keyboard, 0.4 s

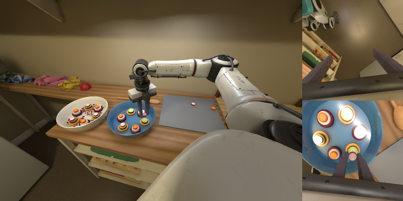R -39 405 401, 1 100 0, 86 0 51, 27. L -487 103 -221, 0 100 0, -73 0 -68, 128. Base. Head -43 38. Camera 1338, 0 61 79, 100 0 0

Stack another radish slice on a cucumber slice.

R> a1 f34 w1 x1
